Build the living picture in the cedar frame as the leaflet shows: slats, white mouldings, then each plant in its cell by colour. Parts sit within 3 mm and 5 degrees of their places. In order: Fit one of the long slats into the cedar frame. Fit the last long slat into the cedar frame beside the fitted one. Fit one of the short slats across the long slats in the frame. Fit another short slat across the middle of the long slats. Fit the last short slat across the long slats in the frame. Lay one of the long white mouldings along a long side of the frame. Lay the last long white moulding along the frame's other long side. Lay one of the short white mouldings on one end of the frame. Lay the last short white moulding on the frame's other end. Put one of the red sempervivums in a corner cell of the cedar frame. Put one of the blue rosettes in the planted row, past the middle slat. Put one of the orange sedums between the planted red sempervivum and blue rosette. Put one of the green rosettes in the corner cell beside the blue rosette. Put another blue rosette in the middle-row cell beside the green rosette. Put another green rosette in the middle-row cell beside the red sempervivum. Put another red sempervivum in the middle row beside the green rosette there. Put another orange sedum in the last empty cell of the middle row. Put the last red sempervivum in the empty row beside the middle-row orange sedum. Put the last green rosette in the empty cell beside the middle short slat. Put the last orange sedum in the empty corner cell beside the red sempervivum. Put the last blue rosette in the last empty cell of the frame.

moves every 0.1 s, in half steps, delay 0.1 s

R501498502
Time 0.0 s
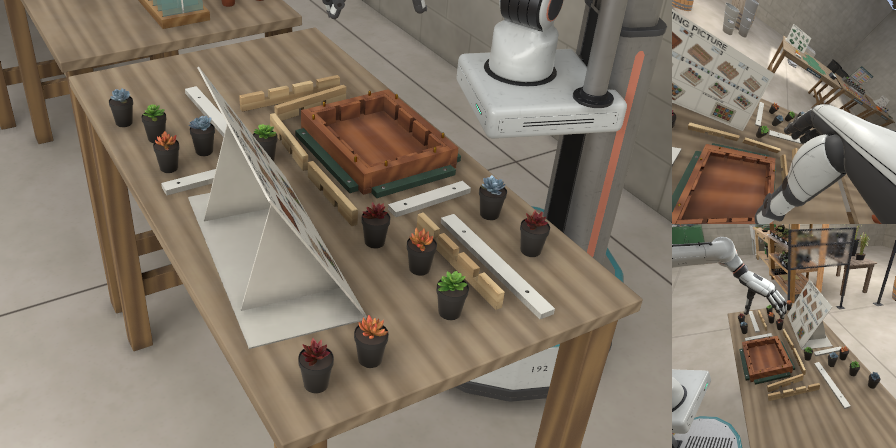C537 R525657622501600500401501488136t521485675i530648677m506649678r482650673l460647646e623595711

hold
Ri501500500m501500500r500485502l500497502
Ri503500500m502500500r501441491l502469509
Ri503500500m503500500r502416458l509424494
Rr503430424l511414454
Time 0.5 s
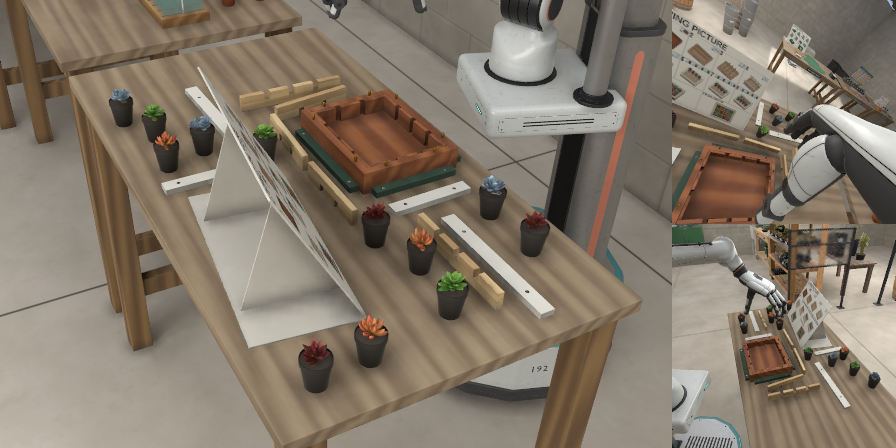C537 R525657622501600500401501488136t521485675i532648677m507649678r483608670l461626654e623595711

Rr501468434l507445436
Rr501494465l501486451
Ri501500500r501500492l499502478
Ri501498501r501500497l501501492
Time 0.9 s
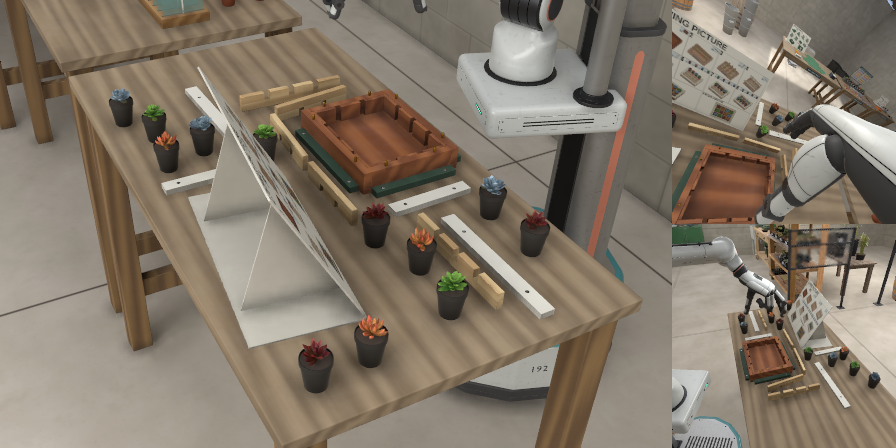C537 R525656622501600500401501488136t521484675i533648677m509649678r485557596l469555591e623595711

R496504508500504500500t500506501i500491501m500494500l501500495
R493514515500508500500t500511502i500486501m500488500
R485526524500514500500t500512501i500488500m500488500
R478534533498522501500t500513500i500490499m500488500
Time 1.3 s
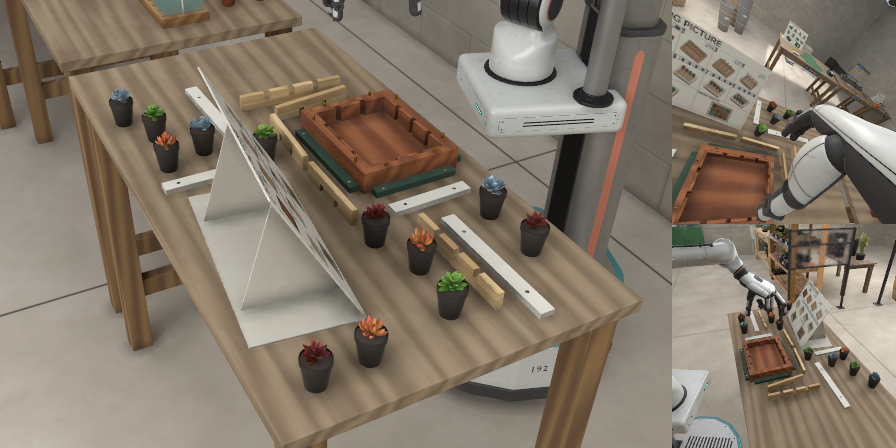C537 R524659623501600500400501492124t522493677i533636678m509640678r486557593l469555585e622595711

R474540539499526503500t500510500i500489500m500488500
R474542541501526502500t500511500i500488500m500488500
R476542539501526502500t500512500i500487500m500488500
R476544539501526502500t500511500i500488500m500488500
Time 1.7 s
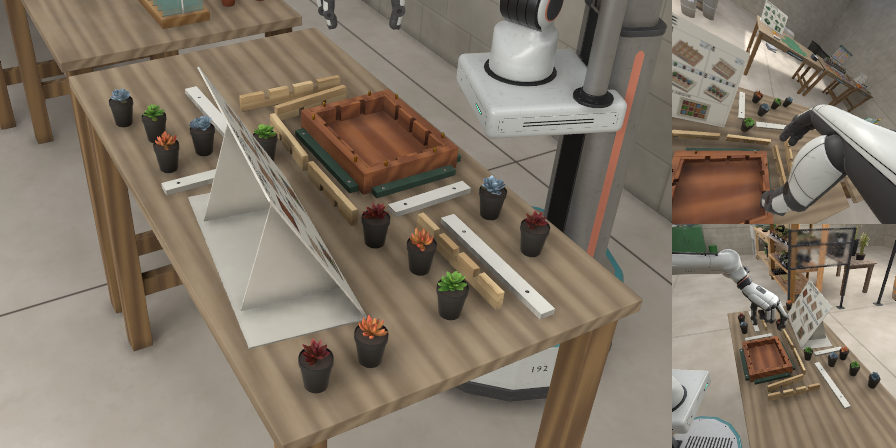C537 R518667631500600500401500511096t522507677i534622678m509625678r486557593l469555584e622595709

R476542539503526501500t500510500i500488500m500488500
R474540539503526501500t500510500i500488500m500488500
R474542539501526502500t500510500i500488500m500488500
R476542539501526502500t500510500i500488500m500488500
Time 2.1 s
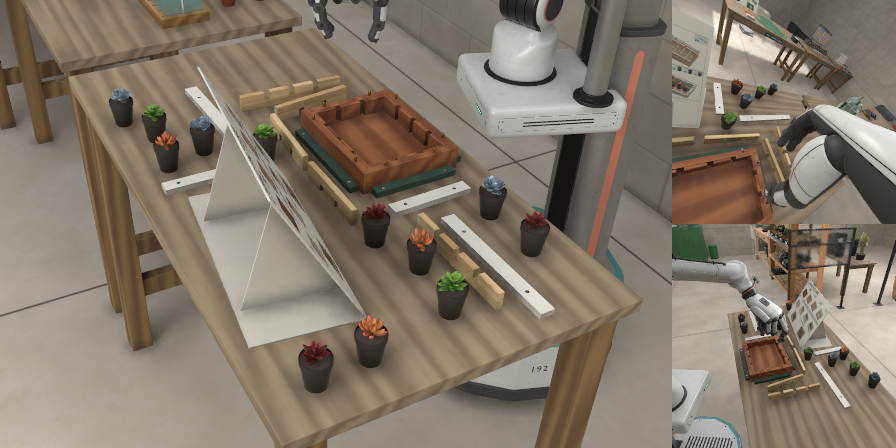C537 R512677639499600500405499530067t522520677i533606678m509610678r486557593l469555584e619595706

R476542539503526501500t500510500i500495500m500488500
R476540539503526501500t500510500i500495500m500495500
R476542539503526501500t500510500i500497500m500495500
R476542539501526504500t500508498i500492499m500495498r500501499l501500499
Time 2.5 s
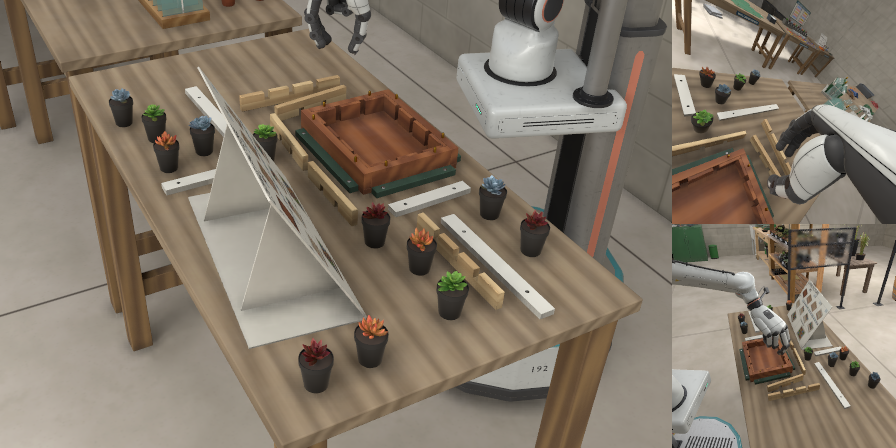C537 R506686647499600501413499549044t522532677i533597678m509598678r486557593l469555584e614595702

R474544539501526502500t500501500i500499500m500497500r500500501l501500500
R474542539503524501500t500504499i500498499m500498499r500500501
R476540539503526501500t501515497i499494498m500494498r500500497l500501498
R476540539501526502500t500501500i500501500m500501500r500501500l500500501
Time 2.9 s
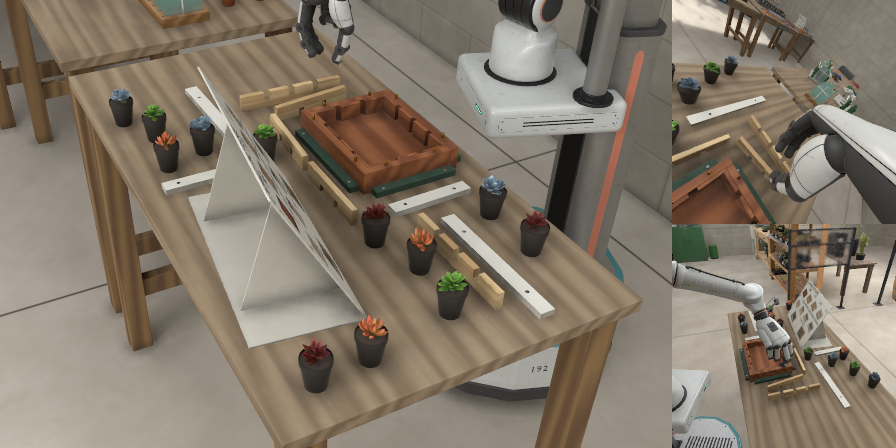C537 R500696656498600502424498565034t522538676i533593677m509594677r486557594l470555584e608595697

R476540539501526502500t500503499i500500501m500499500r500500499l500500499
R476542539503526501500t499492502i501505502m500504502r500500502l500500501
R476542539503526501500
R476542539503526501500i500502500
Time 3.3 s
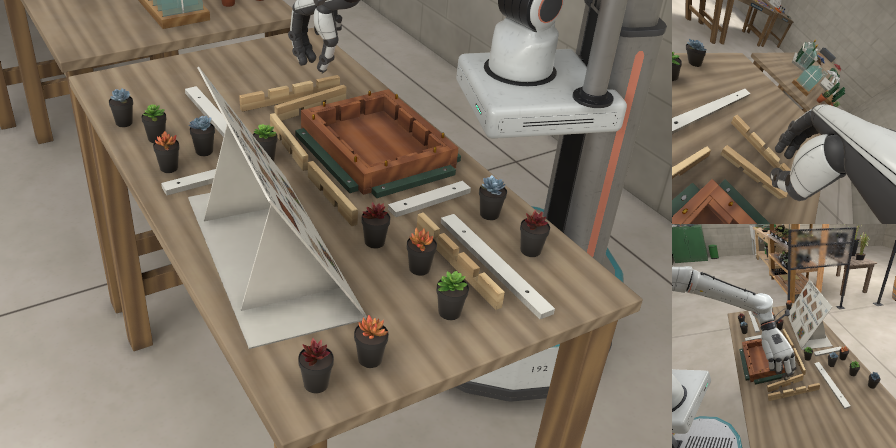C537 R495705664498600503438497579031t521541676i534593678m509594677r486557593l469556584e599597692

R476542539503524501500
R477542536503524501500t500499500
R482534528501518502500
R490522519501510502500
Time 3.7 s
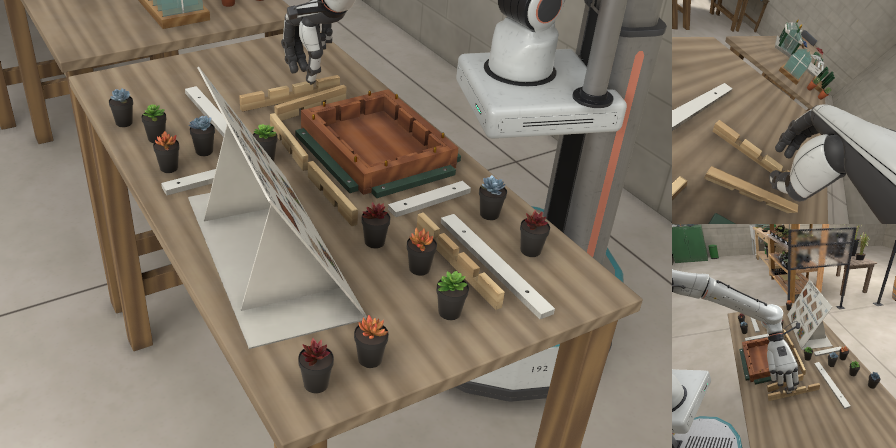C537 R489715671499600504454495589035t521538676i533595678m509595678r486557594l469556584e589600687

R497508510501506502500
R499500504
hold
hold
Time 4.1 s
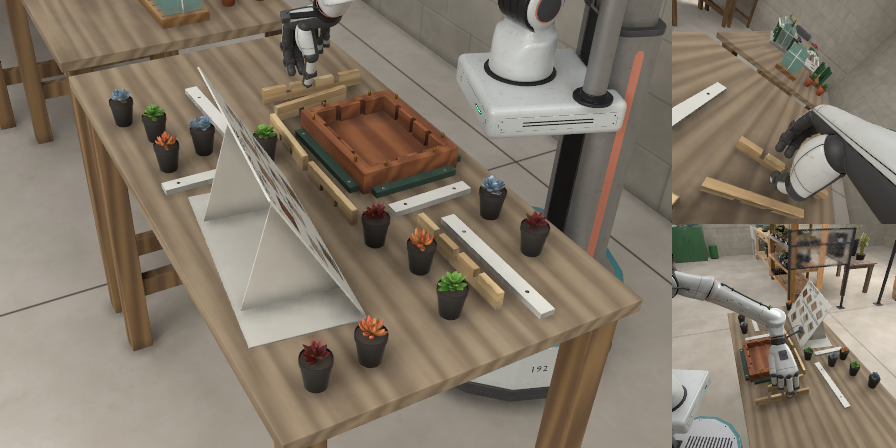C537 R488717673498600505457495590035t521538676i533595678m509595678r486557594l469556584e586602686

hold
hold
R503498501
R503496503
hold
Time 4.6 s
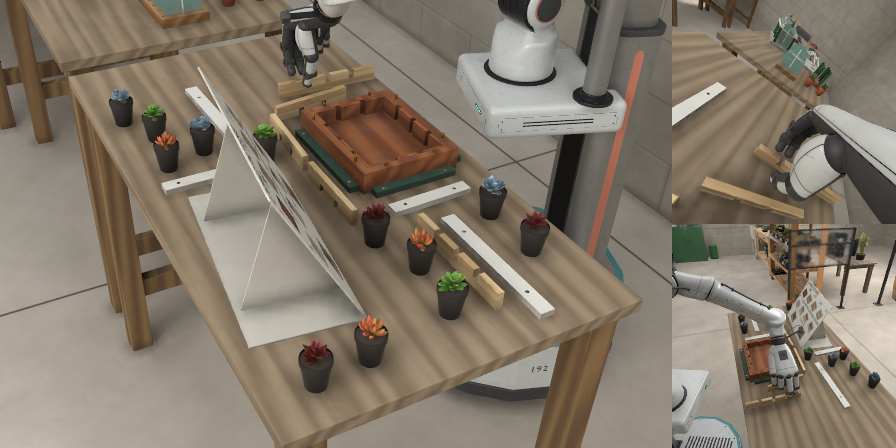C537 R488717673498600505457495590035t521538676i533595678m509595678r486557594l469556584e586602686

hold
R503498503
R511498507
R522498513
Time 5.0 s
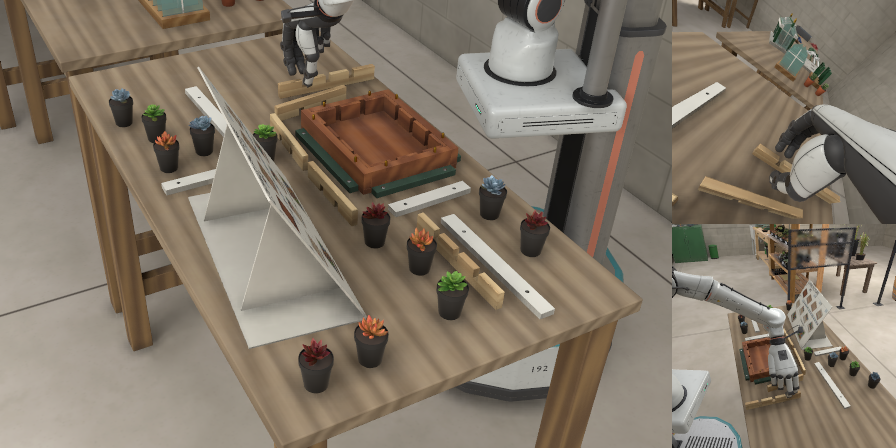C537 R488716673498600505457495590035t521538676i533595678m509595678r486557594l469556584e586601686

R537496525
R549494536
R557494541
R562498543
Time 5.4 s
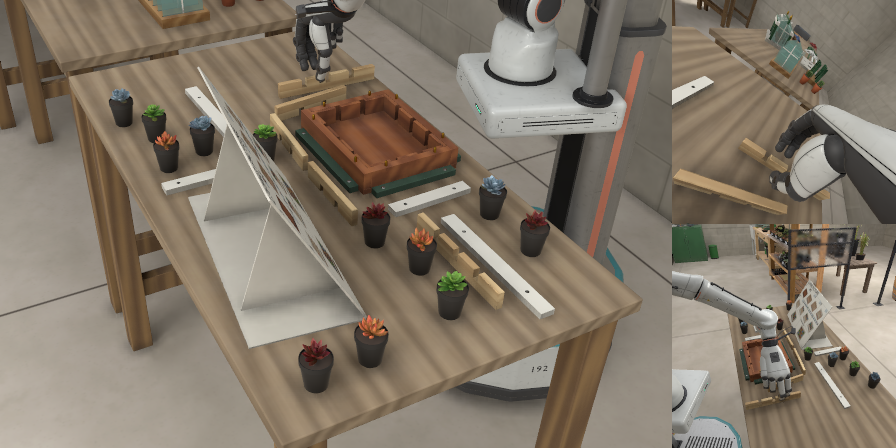C537 R496716679498600504457495590035t521538676i533595678m509595678r486557594l469556584e592599690

R557502539
R546502532
R529502521
R517502513
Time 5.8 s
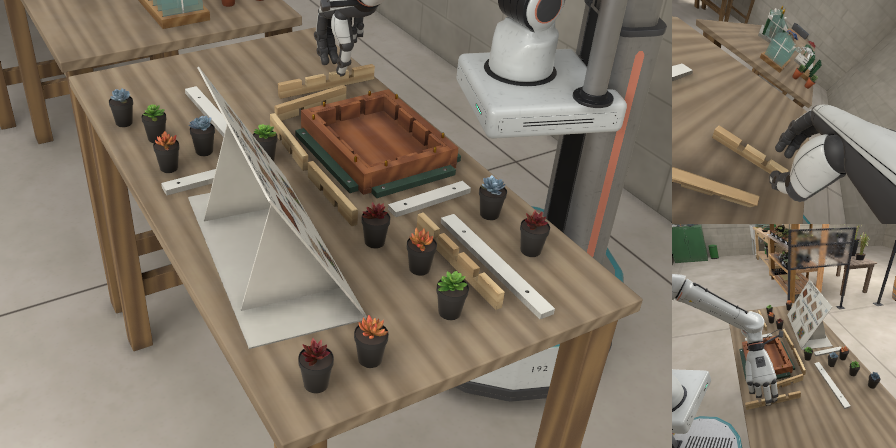C537 R507716687497600504457495590035t521538676i533595678m509595678r486557594l469556584e603596696

hold
hold
hold
hold
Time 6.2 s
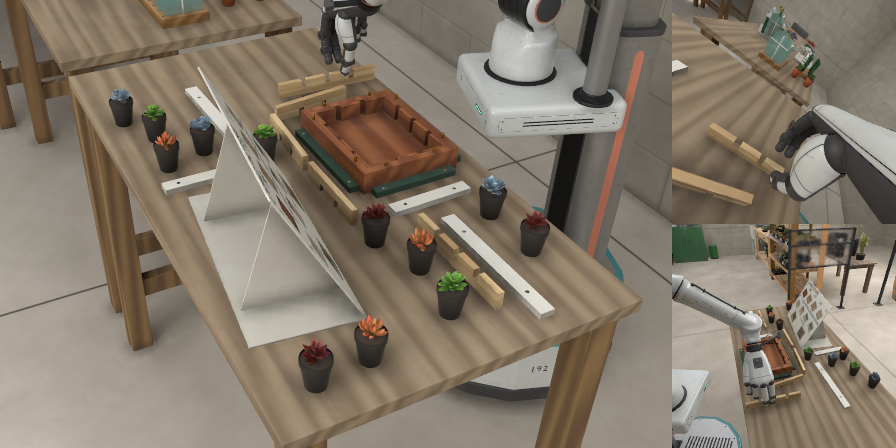C537 R509717688498600505457495590035t521538676i533595678m509595678r486557594l469556584e605596697

R500514500501500497500t500502500i500497500m500497500
R500530500t500504500i500495500m500495500
R500532500502502499500t500504500
R501520502t500504500i500495500m500495500
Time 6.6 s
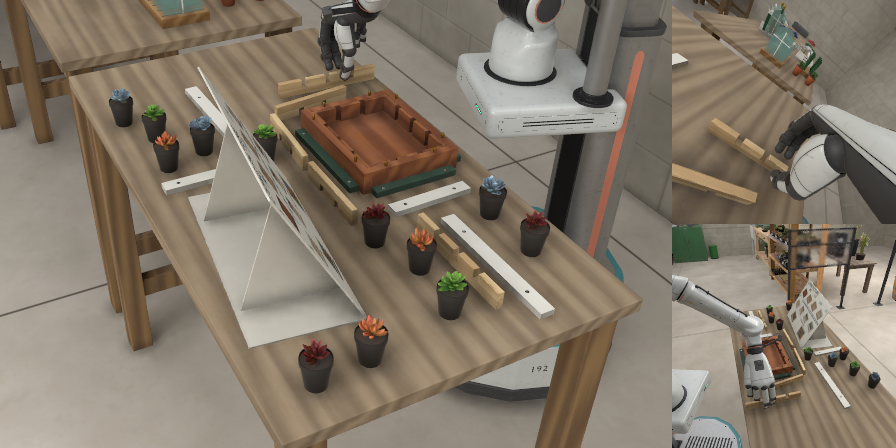C537 R509721688499600505457495590029t521541676i533591678m509591678r486557594l469556584e602596696

R501510502t500503500i500495500m500495500
Rt500503500i500495500m500495500
Rt500504500i500495500m500495500
Rt500504500i500495500m500495500
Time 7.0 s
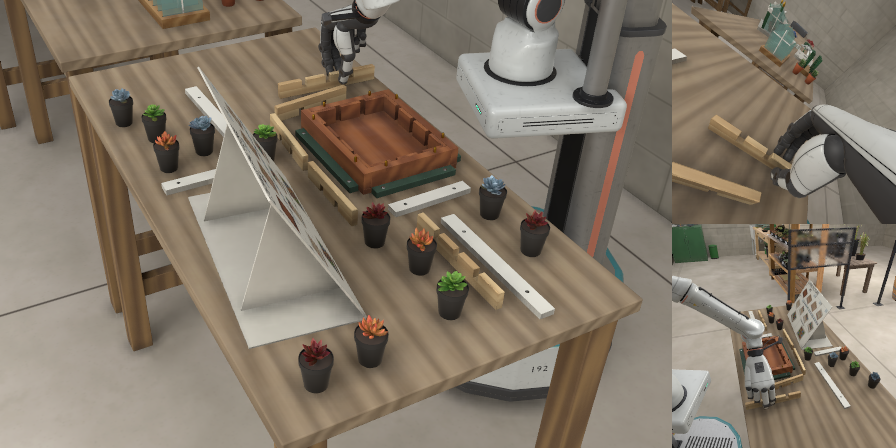C537 R508723688499600506458494591019t521545676i534585678m509585678r486557594l469556584e600597694

Rt500504500i500495500m500495500
Rt500504500i500495500m500495500
Rt500504500i500494500m500495500
Rt500499500i500497500m501500500
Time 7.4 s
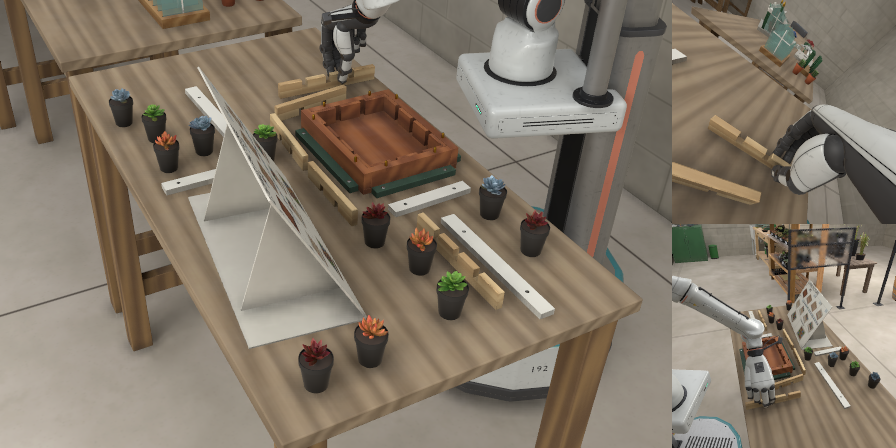C537 R508723688499600506458494591010t522549677i534580678m509580678r486557594l469556584e600597694

R501496502t501514495i498493497m500494496r500500498l501500499
R501484502t503529489i497487494m499488493r500500496l501501496
R502468499500498500500t505540482i496482491m498482490r500500496
R502446493500494500500t505538484r500500496l501501496
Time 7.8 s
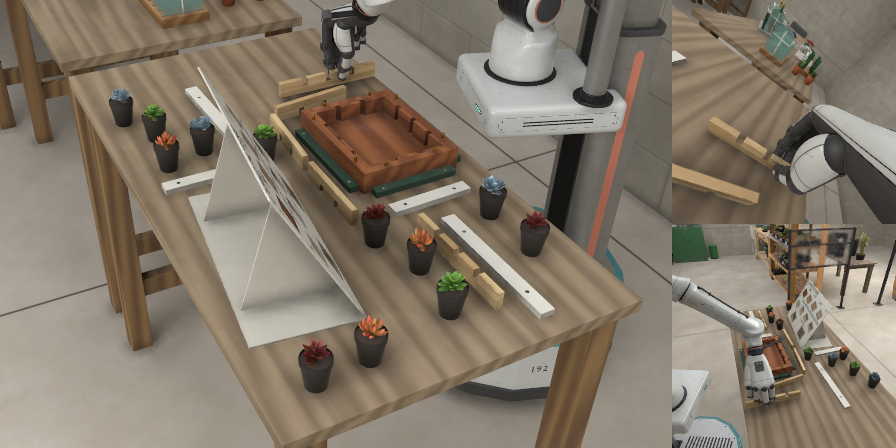C537 R508721688499600506458494590006t521551676i533578678m509578677r486557591l470556582e601596695

R503428484500488500500m499482491r500500496l501501497
R506426468500476500500i496481492r500500496l501501497
R507434455500468500500r500501496l500501497
R508450450500464500500r500501496l500501497
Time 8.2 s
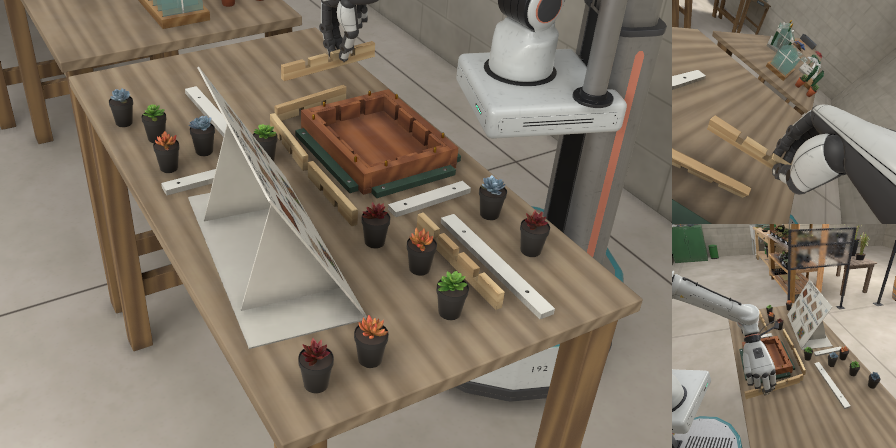C537 R509706682498600506446494584005t521551676i534578678m509578677r486557586l470558578e610595699

R507462449500464500500
R507470449498462501500r499501496l500501497
R508474450498464501500
R508480450498464501500
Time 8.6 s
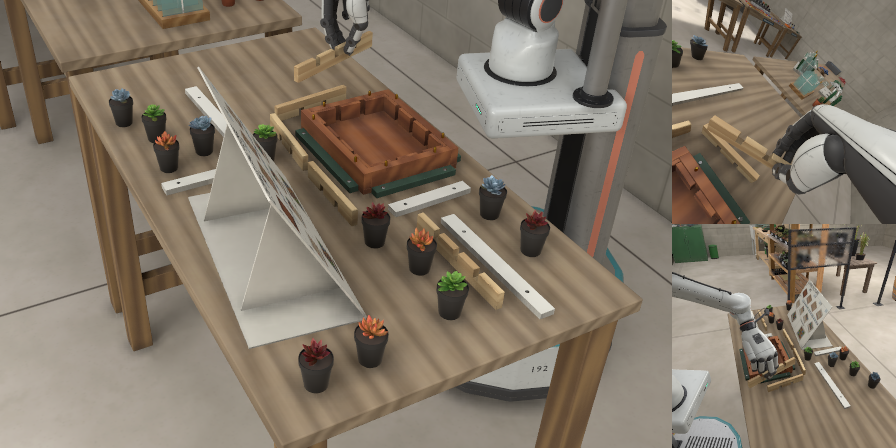C537 R511698671496600506425493566005t522552676i534578678m509579677r486558582l469559574e618595704

R505486449497462499500r500502498l500500499
R505492449497462499500
R508496450498464501500
R508498450498464501500
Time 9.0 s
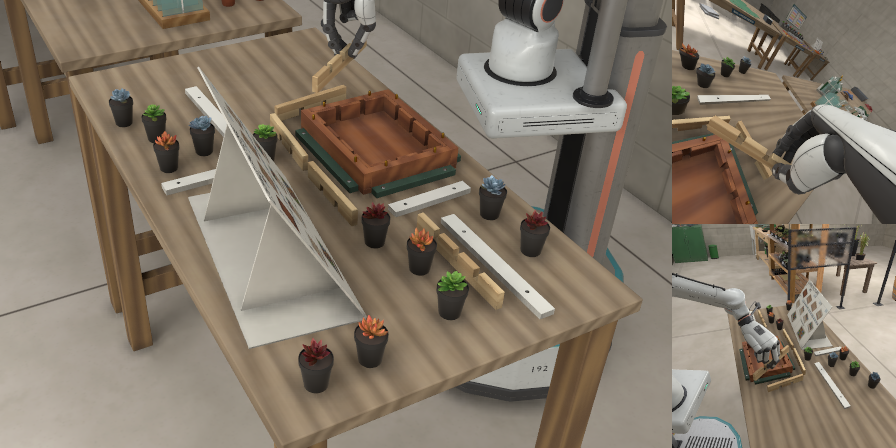C537 R512696660496600505410494543005t522552676i534578678m509579677r486560579l469559573e622595707

R508500450498464501500
R507502449496464501500
R506502451496464499500
R506502451497462499500
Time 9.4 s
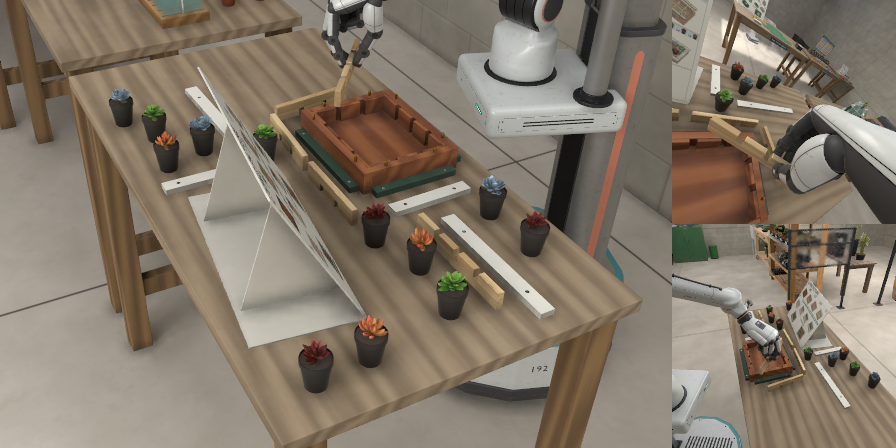C537 R514696648494600503402494517005t522552676i534578678m509579677r486560579l469559573e623595709

R505502449498462501500
R506502451496464501500
R506502451496464499500
R506502451497464499500
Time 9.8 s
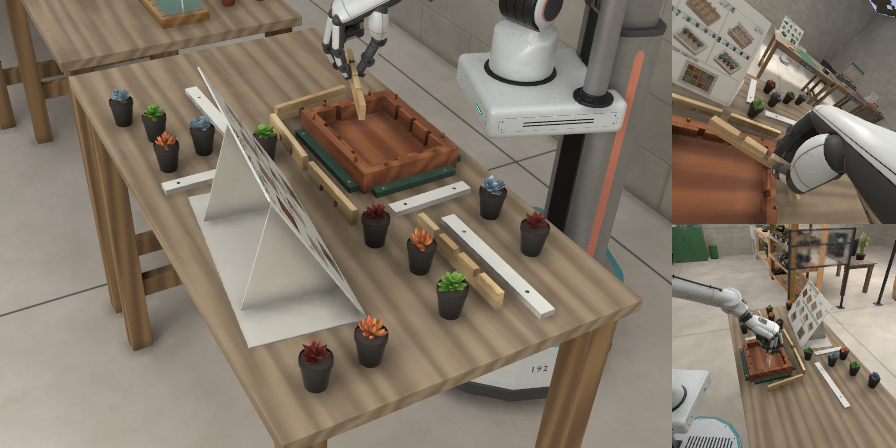C537 R515697637494600501401494489005t522552676i534578678m509579677r486560579l469559573e623595709

R506502451498464501500
R506506451496464499500
R505512456496468499500
R503532467496476501500
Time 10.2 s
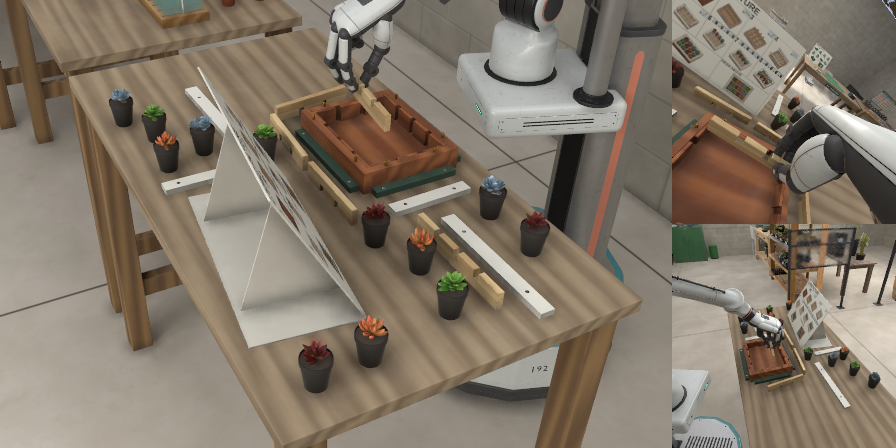C537 R517698626494600499408495462005t522552676i534578678m509579677r486560579l469559573e621595707

R501548480496484501500
R501542491497492499500
R501524497
R501512502
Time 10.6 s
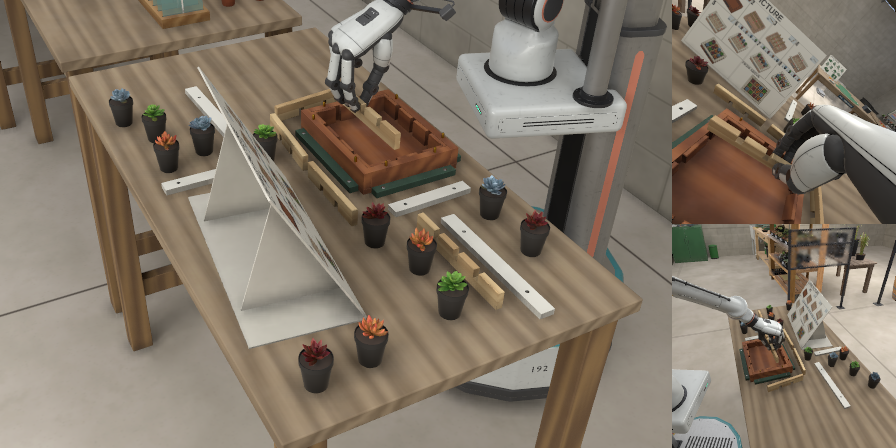C537 R517706621494600498412494453005t522552676i534578678m509579677r486560579l469559573e616595703

R501504504
hold
hold
hold
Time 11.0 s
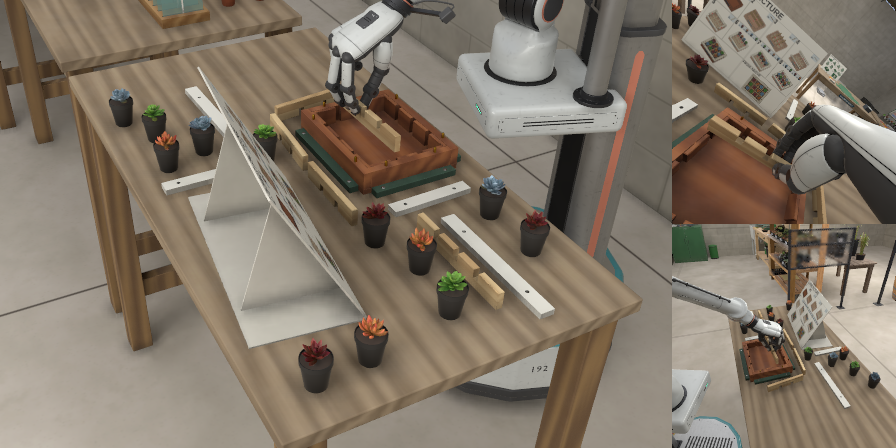C537 R517707622494600498412494453005t522552676i534578678m509579677r486560579l469559573e616595703

hold
R499498503
hold
R499500503
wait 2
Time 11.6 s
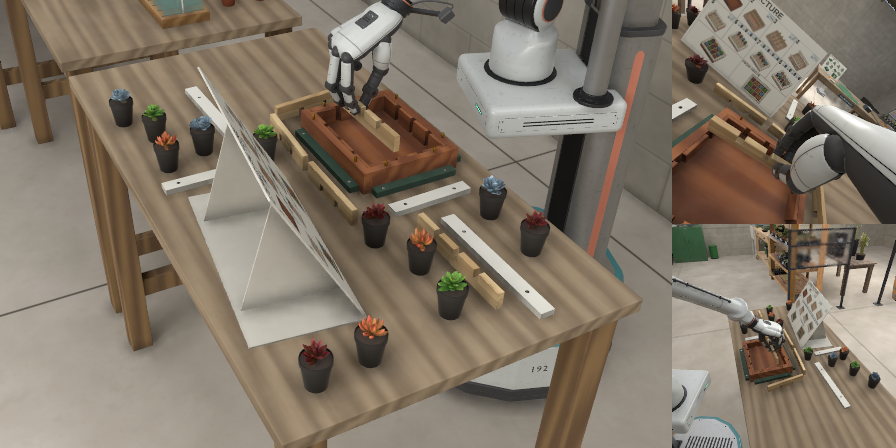C537 R517707622494600498412494453005t522552676i534578678m509579677r486560579l469559573e616595703

hold
R503506501499502498500
R503514501501504497500
R502516499
R502512499499502498500
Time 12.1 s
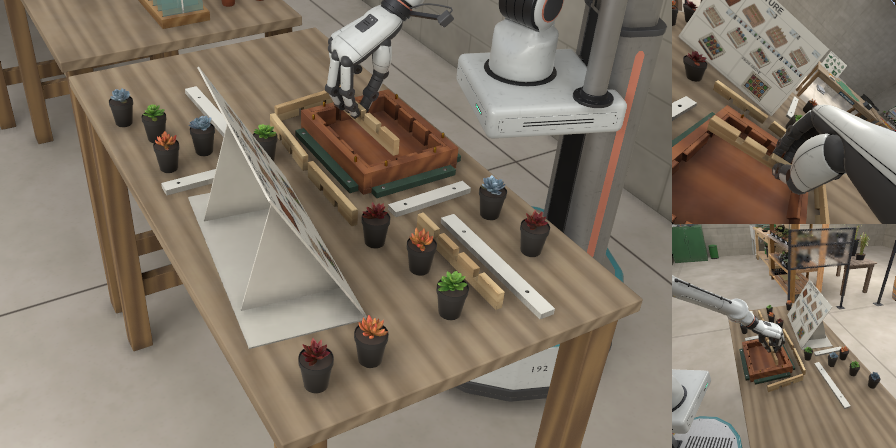C537 R517709622496600499411495455005t522552676i534578678m509579677r486560579l469559573e615595702

R503510501
R501508502
R501506502
R501504502
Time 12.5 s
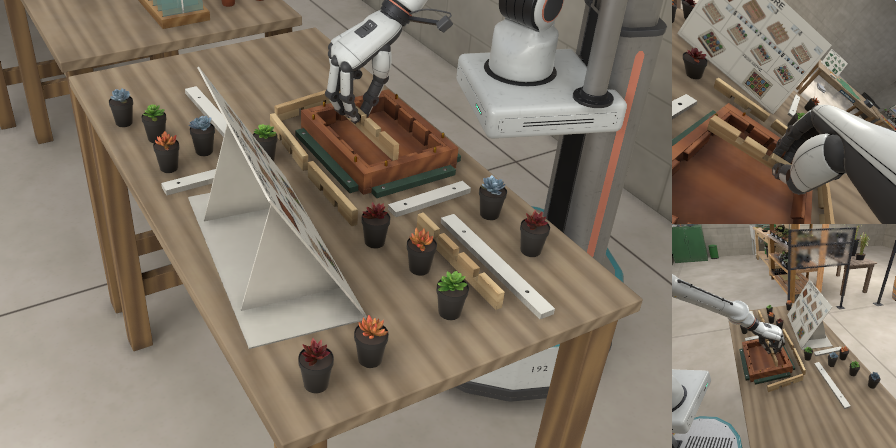C537 R517712621496600498411496455005t522552676i534578678m509579677r486560579l469559573e613595701

R500500506
R497500510
R498502505
R500504500
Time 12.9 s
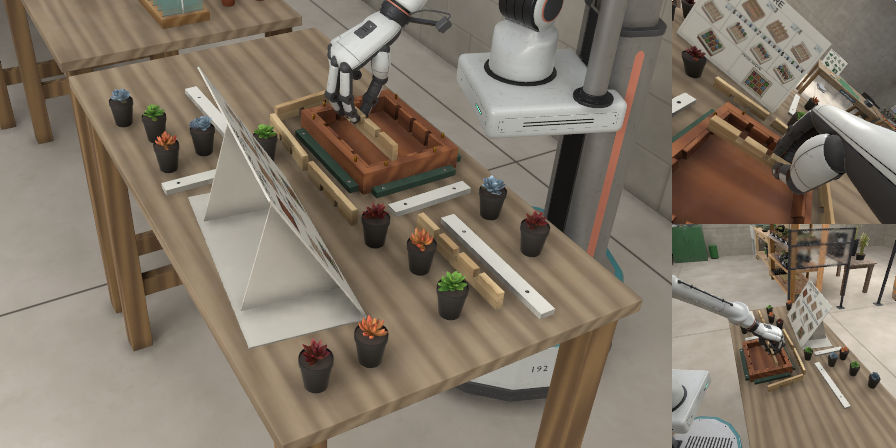C537 R517713622496600498411496455005t522552676i534578678m509578677r486560579l469559573e613595701

R502502499
hold
hold
R503508501
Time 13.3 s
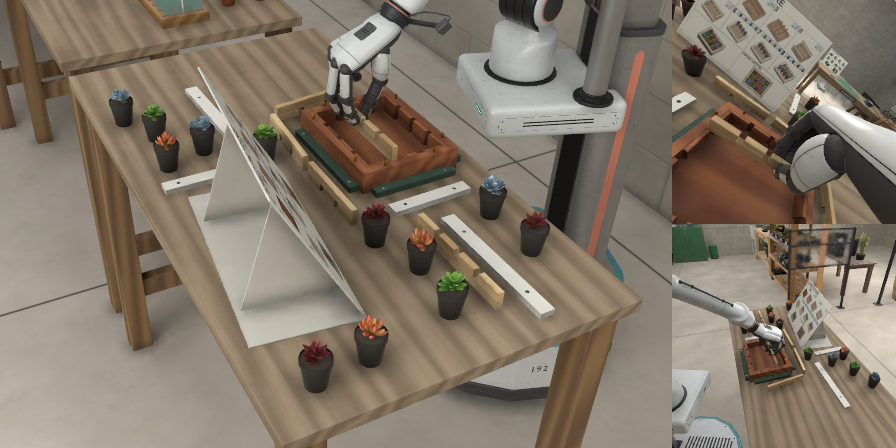C537 R517713622496600498411496455005t522552676i534578678m509578677r486560579l469559573e613595700

R503518501503500501500
R503526501
R501528502
R501524502
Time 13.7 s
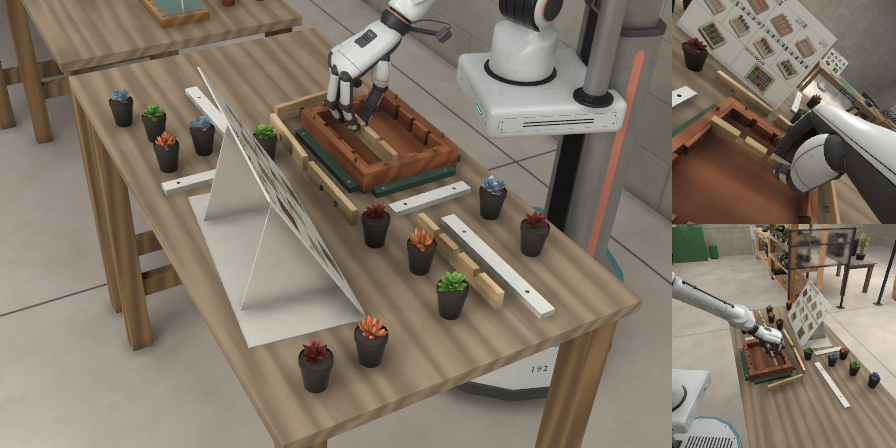C537 R517718622496600500411496455005t522552676i534578678m509579677r486560579l469559573e611595699

R501516502
R501506502
hold
hold
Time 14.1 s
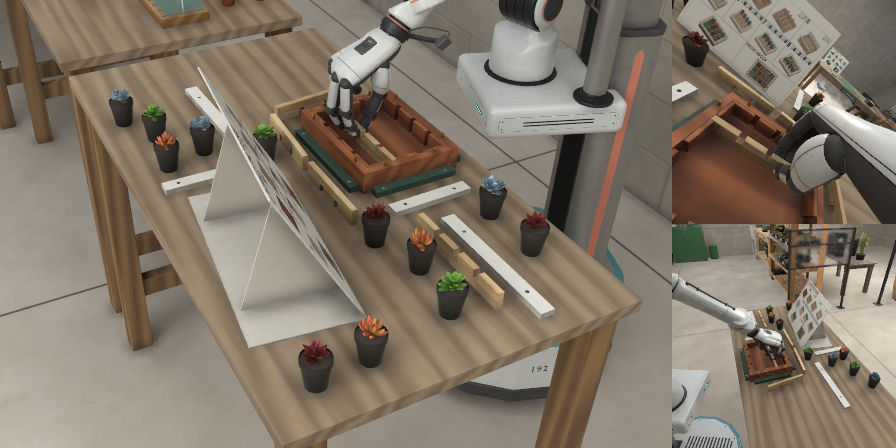C537 R517720622496600499411496455005t522552676i534578678m509578677r486560579l469559573e609595697

R501500502t503519493i498490496m499491495
R501498502t500501500i500499500m500499500
R501496502t500499500i500501500m500501500
R501494502t500499500i500502500m500501500
R501488502t500499499i500502499m500502499
R501480502t500498500i500502500m500502500
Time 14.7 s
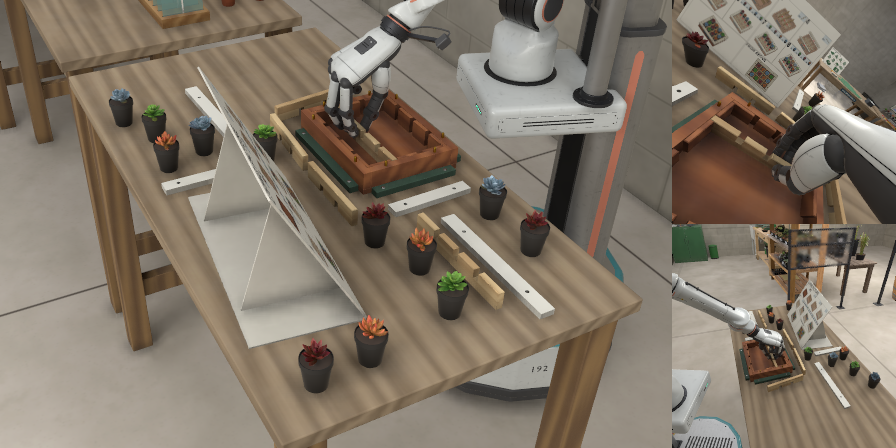C537 R517720622496600499411496455010t522549676i534580678m509580678r486560579l469559573e609595697

R502464499t500491500i500510500m500511500r500500504l501498503
R504452492t500488500i499514500m500514500r500498505l501497505
R516442467499500503500t500491501m500511500r500498510l501497508
R527444439
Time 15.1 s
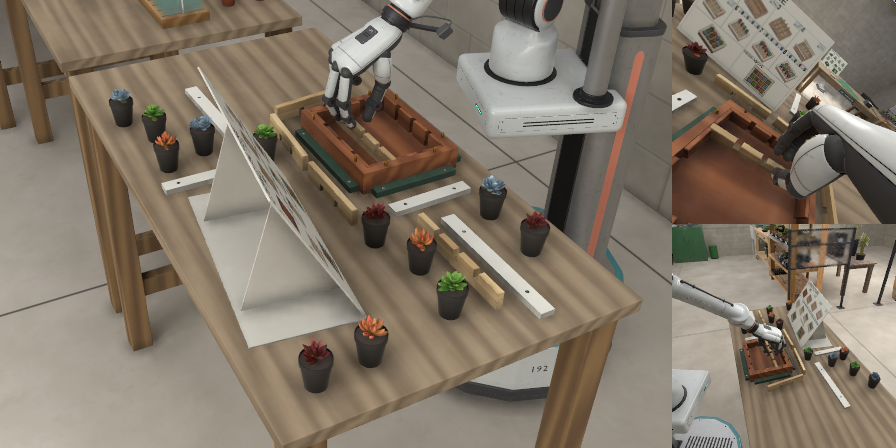C537 R518713621496600499411496455027t521541676i534589678m509590678r486559583l469557575e613595700

R536458417499498503500l500500504
R539478407497498503500t500501500r500500503l501500502
R541488402497500503500r500500503l501500503
R541488402497500503500
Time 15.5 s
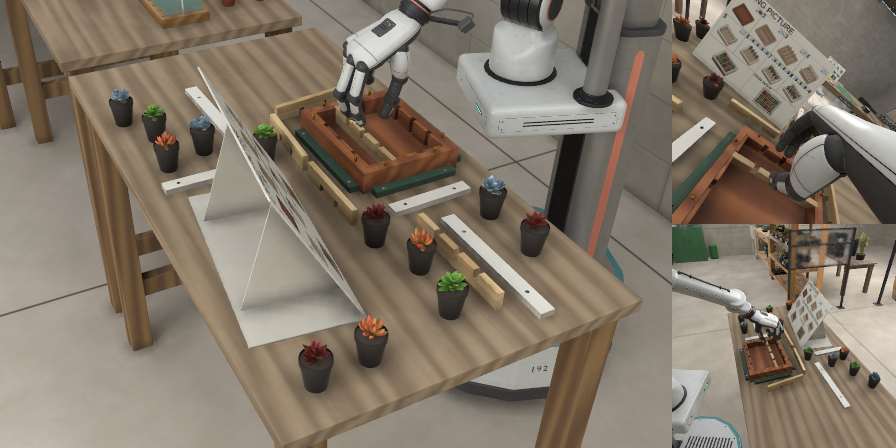C537 R525704605493600498411493455036t521537677i533595678m509595678r486558590l469556582e613595698

R541490402497498503500r500499502l500500502
R542490404495498504500
R540492405495498504500
R542492404495498504500
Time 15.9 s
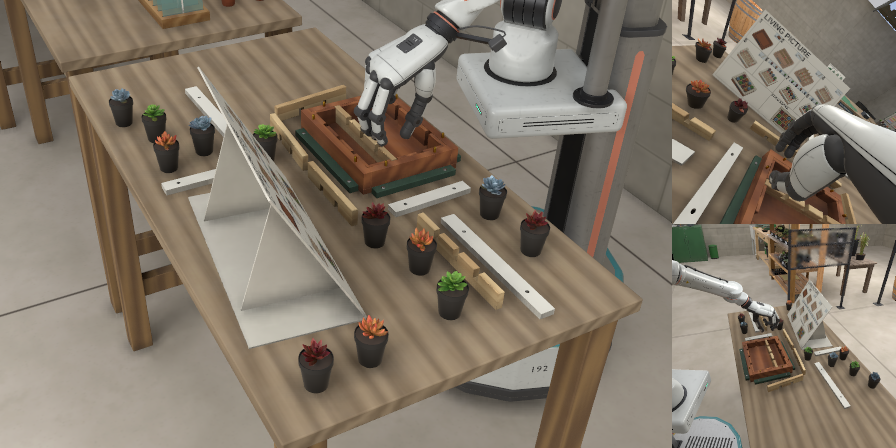C537 R534702583490599497411489455036t521538677i533595678m509595678r486557593l470556584e609596688

R540494405497498503500
R540492405497498503500
R540492403495500504500
R541492402495500504500
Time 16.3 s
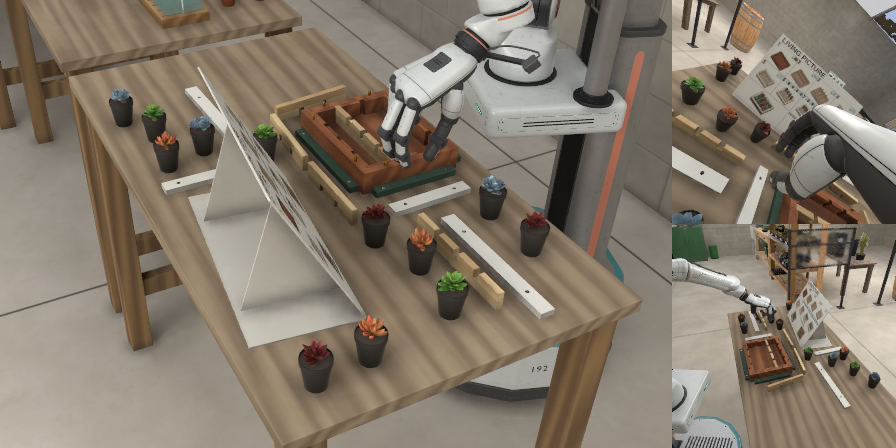C537 R543701562487599495412486455036t521538677i533595678m509595678r486557594l469556585e607600675

R542494404495498504500
R540494405496498506500
R538498405
R539508407495498504500
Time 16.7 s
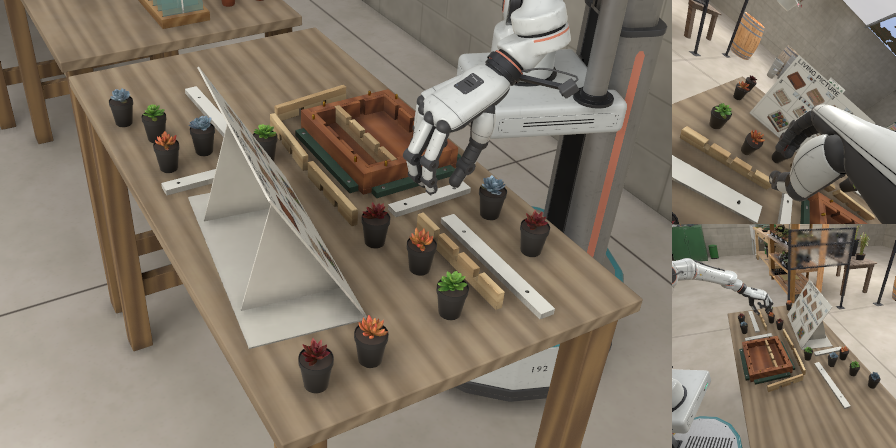C537 R552700540483598493413482455036t521538677i533595678m509595678r486557594l469556585e608606660

R535532415495498504500
R531554427495500504500
R521566452
R510560475496498501500
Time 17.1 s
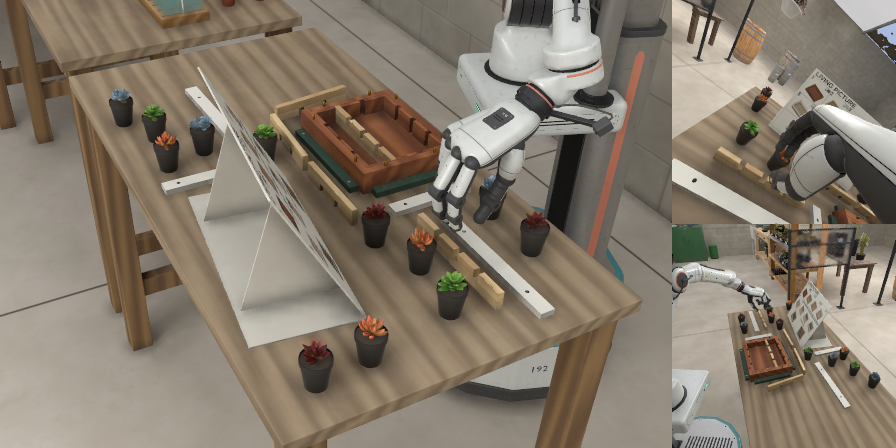C537 R560706521481598492413479455036t521538677i533595678m509595678r486557594l469556585e609617644

R502542493
R500524500
R501508502
hold
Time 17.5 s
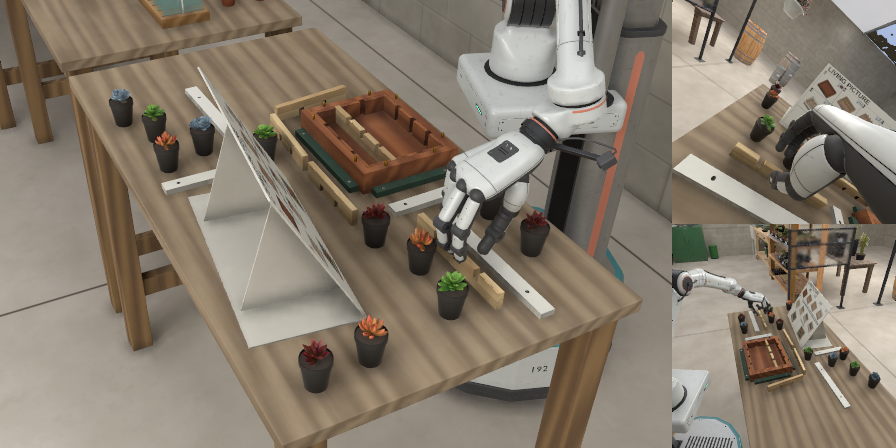C537 R561716517480598490414478455036t521538677i533595678m509595678r486557594l470556585e610622639

hold
hold
hold
R499516503t500505500i500497500m500495500
R499530503501502502500
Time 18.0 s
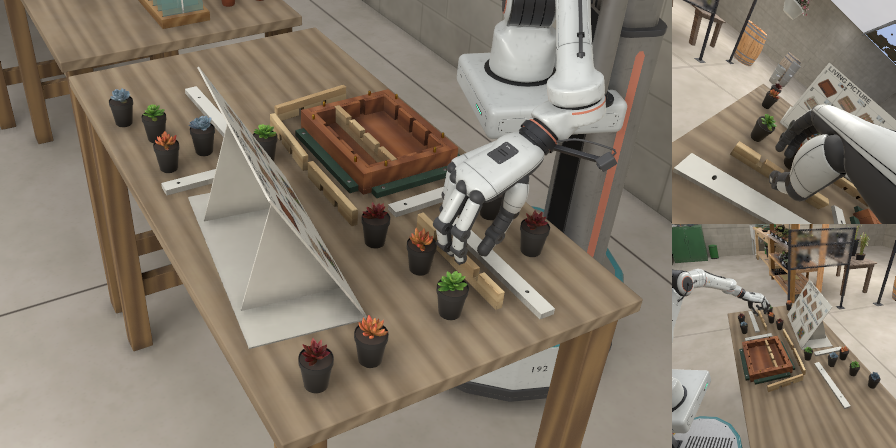C537 R561717517480598490414478455036t521538677i533595678m509595678r486557594l470556585e610622639

R499534503t500505500i500497500m500495500
R501522502t500504500i500496500m500495500
Rt500504500m500495500
Rt500504500i500496500m500495500
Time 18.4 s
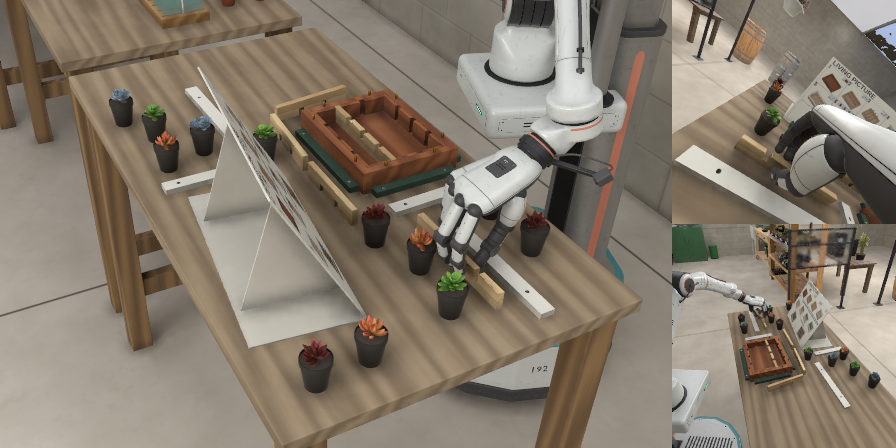C537 R561723518479597491413477455023t521544677i533591678m509588678r486557594l470556585e610624637

R501498502t500504500i500496500m500495500
Rt500504500i500496500m500495500
Rt500504500i500496500m500495500
Rt500504500i500496500m500495500
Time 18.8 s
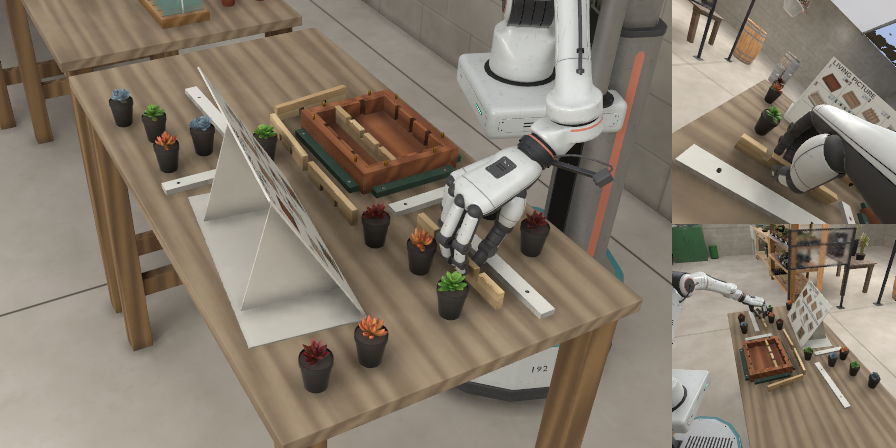C537 R561723518479597491413477455013t522549677i533586678m509582678r486557594l470556585e610624637

Rt500499500i500496500m500500499
Ri500496500m500501499
R499496503i500496500
R499484504i500496500
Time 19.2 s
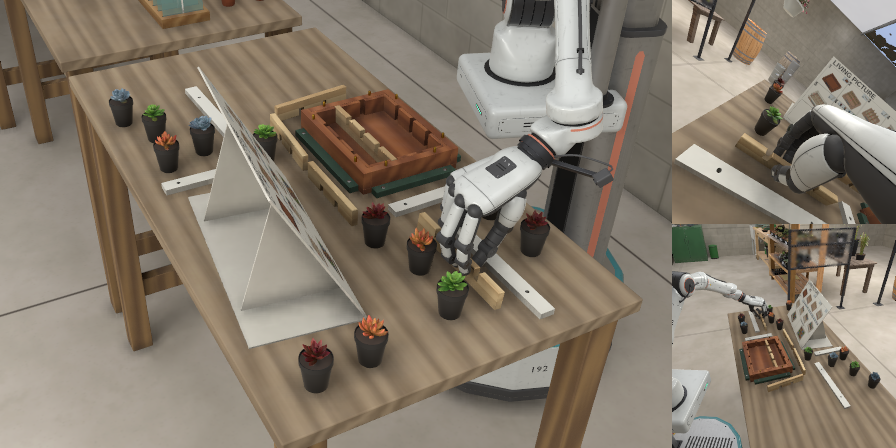C537 R561723518479597491413477455012t522548677i533581678m509581678r486557594l470556585e610624637

R498466507i500495500
R496444518t500510498i499498499m500497499
R493430534t502525492i498492496m499490496r500501497l501500497
R486430562499498498500t504538484i497486493m499484492r500500496l501501496
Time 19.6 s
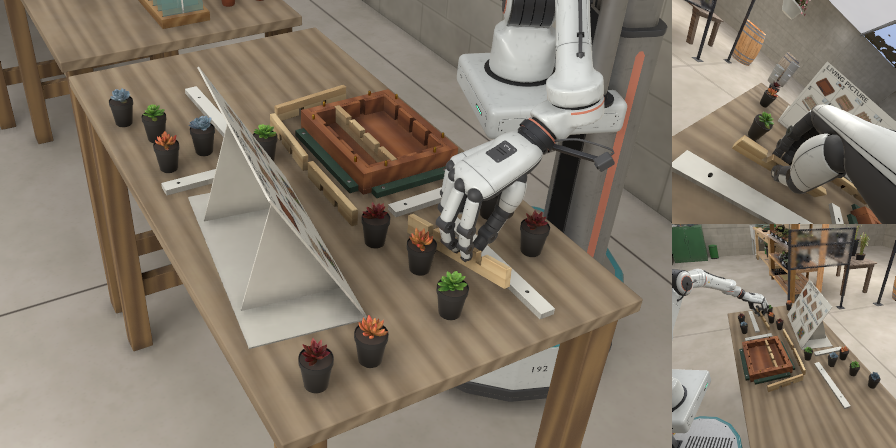C537 R561715520479597490414477455009t521550677i533578678m509581678r486557593l470556584e610621640

R481442583501498497500t504538483i496482492m499482491r500500496
R476456598503498497500t504537483i496481492m499482491r500500496l501501496
R477470602503498497500i496480492r500500496
R475478607503500497500m498482491r500500496l501501497
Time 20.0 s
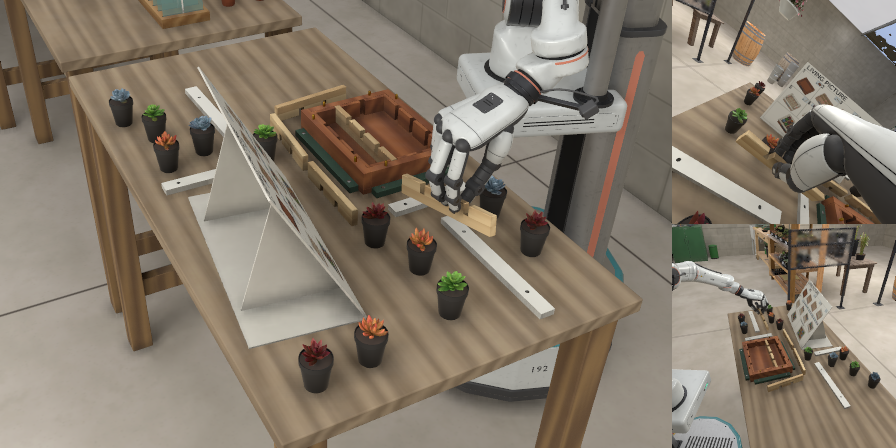C537 R556704538481598490414478454005t522553676i533579678m510580677r486557588l470557579e609608656

R477480608503500497500r499501496l500501497
R477486608505498496500
R475492607505498496500r500501496l500501497
R475498607
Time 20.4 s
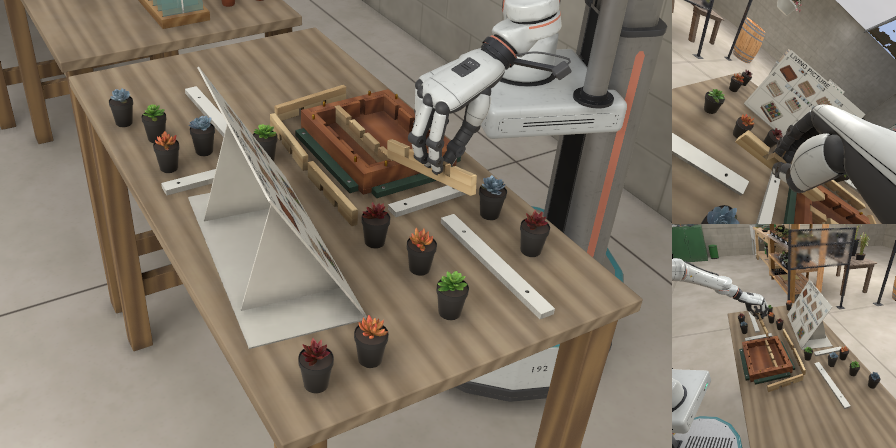C537 R551700561483598491414481452005t522553676i533579678m509580677r486558584l470558576e610599676

R475498607503500497500r500501497l500501497
R475498609503500497500
R475498609503498497500r499502498
R475498609505498496500
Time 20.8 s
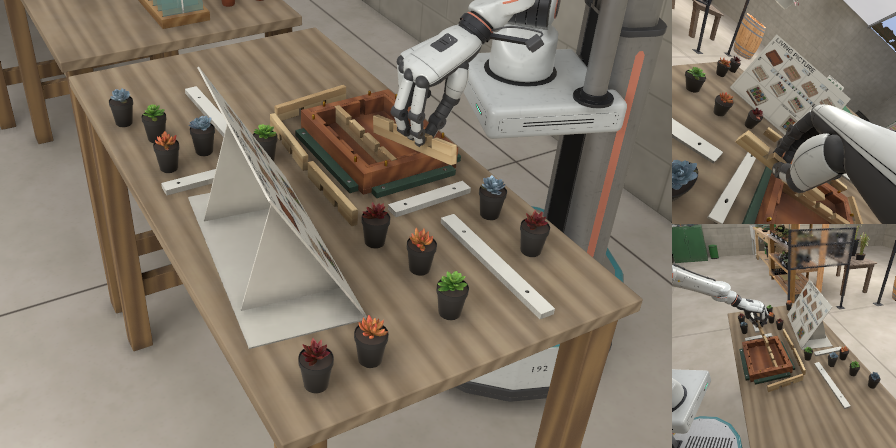C537 R545700584485599492414483451005t522553676i533579678m509580677r486559580l469559573e613595694

R475498607
R475500607503500497500
R477508602503500497500
R482522574504500499500
